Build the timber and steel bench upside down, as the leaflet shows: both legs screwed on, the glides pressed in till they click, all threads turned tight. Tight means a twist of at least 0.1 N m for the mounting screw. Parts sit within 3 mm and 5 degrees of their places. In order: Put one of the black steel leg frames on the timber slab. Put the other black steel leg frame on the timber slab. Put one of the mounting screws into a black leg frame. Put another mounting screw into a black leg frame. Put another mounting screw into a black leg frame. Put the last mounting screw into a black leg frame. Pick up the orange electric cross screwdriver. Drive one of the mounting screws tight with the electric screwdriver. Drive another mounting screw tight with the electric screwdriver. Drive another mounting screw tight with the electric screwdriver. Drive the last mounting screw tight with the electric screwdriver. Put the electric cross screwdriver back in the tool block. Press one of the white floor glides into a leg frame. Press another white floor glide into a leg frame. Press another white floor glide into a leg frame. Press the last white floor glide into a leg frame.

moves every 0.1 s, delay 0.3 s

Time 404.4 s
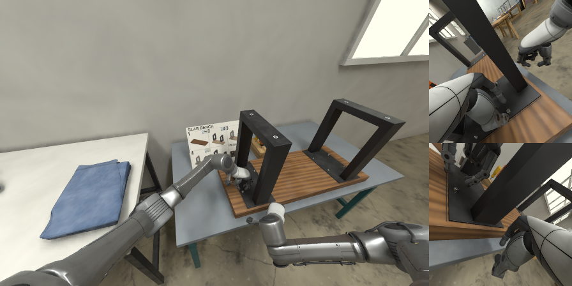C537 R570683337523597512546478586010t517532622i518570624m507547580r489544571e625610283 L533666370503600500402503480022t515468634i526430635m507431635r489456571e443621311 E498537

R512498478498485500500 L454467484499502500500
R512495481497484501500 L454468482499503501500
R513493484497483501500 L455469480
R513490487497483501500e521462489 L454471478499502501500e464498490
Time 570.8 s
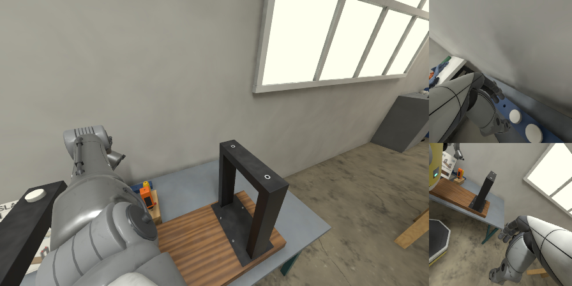C530 R628566202500600500485500599069t512508634i524593635m507593635r488594631e584534113 L338665408500600495600500500045t514480634i525419636m507419635r489457571e399559353 E545530

L501521499501500501500
L501525500
L500523499
L500518499
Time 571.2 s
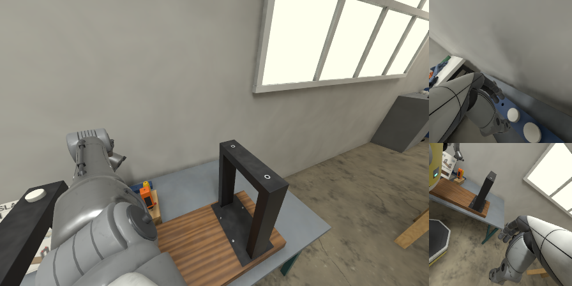C530 R628566202500600500485500599069t512508634i524593635m507593635r488594631e584534113 L338671408500600496600500500045t514480634i525419636m507419635r489457571e400564353 E545530

L500512499
L500507499
L500503499
hold
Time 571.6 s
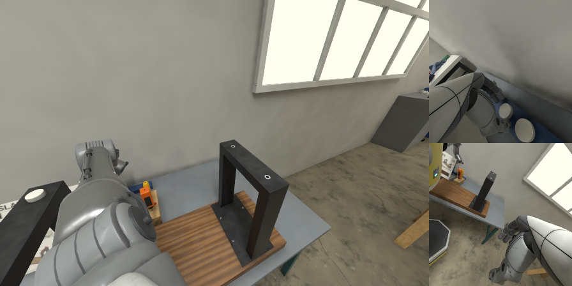C530 R628566202500600500485500599069t512508634i524593635m507593635r488594631e584534113 L338679408499600496600501500045t514480634i525419636m507419635r489457571e400573353 E545530

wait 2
Lt500497500i500504500m500503500
Lt501496500i500505500m500505500
Lt501496500i500506500
Lt501496500i500506500m500505500
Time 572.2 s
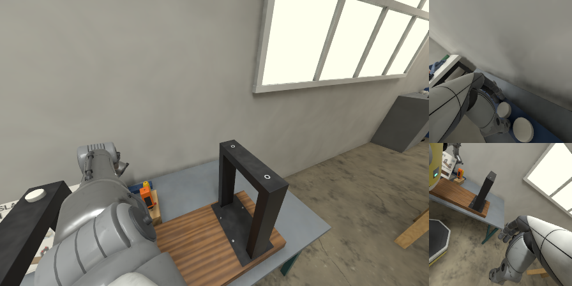C530 R628566202500600500485500599069t512508634i524593635m507593635r488594631e584534113 L338680408499600496600501500045t514480634i525419636m507419635r489457571e400574353 E545530

Li500506500m500505500
Lt501497500i500506499m500505500
Lt501497500i500507499m500505500
Lt501496500i500506500m500505500
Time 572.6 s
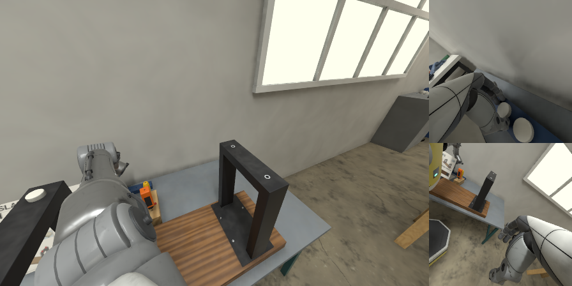C530 R628566202500600500485500599069t512508634i524593635m507593635r488594631e584534113 L338680408499600496600501500034t514475634i526424636m507425635r489457571e400574353 E545530

Lt500501500i500499500m500505500
Lt500497499i500501499m500501499
Lt501487497i499505498m500504498r500499498
Lt502478494i499510497m500508496r500500497
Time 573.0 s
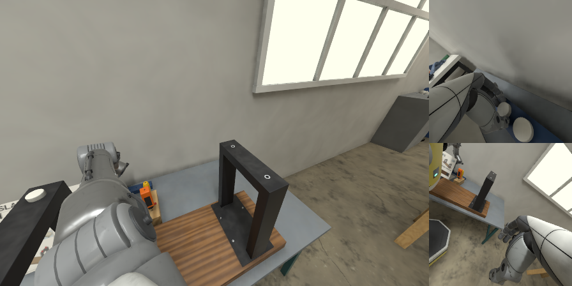C530 R628566202500600500485500599069t512508634i524593635m507593635r488594631e584534113 L338680408499600496600501500028t514474634i526429636m507431636r489457571e400574353 E545530

L500498499t502481495r500500497
L500496499t501482496m500509497r500500497
L500493499t501482496r500500497
L500490499t501482495i498510497r500500497
L500487499t501482495r500499497
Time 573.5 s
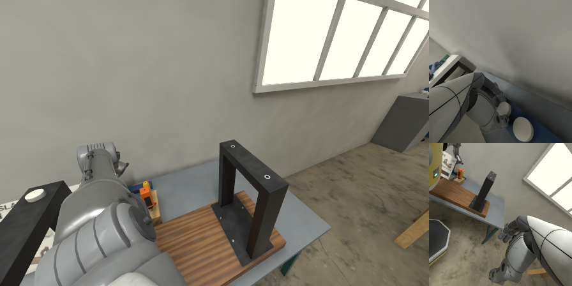C530 R628566202500600500485500599069t512508634i524593635m507593635r488594631e584534113 L338680408499600496600501500025t515471634i526430635m507430635r489456568e400574353 E545530

L499483499t501482495r500499497
L500482499t501482495r500499497
L500484499t501482495r500499497
L500489498t501482495
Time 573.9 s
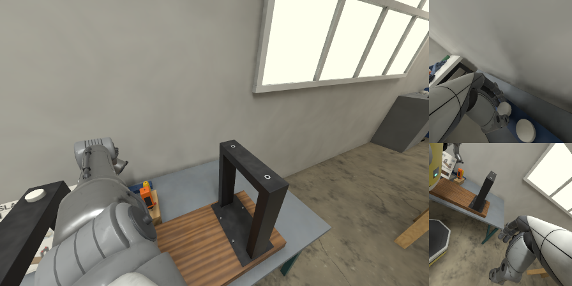C530 R628566202500600500485500599069t512508634i524593635m507593635r488594631e584534113 L338675408499600496600501500025t515471634i526430635m507430635r489456564e400568353 E545530

Lt501482495r500499499
L500498499t501482495m499509496r500499499
Lt501482495
Lt501482495
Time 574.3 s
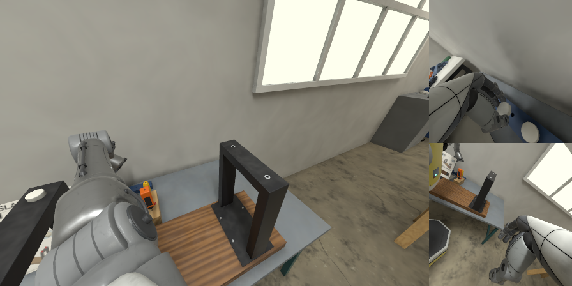C530 R628566202500600500485500599069t512508634i524593635m507593635r488594631e584534113 L338670408499600496600501500025t515471634i526430635m507430635r489454561e400564353 E545530

L503496501t501482495
L510491505500502500500t501482495
L518485510500504500500t501482495
L525479514500506500500t501482495
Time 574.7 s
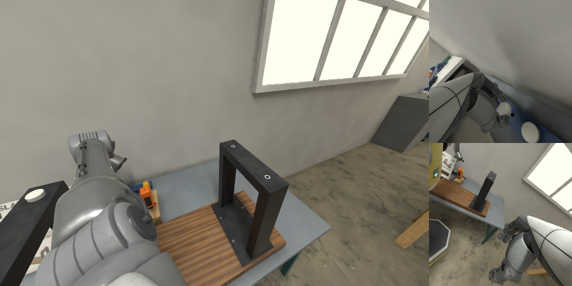C530 R628566202500600500485500599069t512508634i524593635m507593635r488594631e584534113 L339670408499600496600501500025t515471634i526430635m506431635r489454560e400563353 E545530

L532474516500507500500t501482495
L537470518500508500500t501480494
L539468518500508499500t502479493i498511497m500510496
L540467516500508499500t501479494
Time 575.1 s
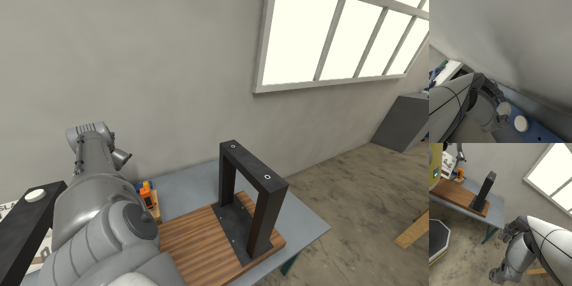C530 R628566202500600500485500599069t512508634i524593635m507593635r488594631e584534113 L349662414498600496600501492025t515471634i526430635m506431635r489454560e402554355 E545530

L541467513500508500500t501479494
L542467511499508500500t501479494
L543468510499508500500t501479494
L544468508499508499500t501479494
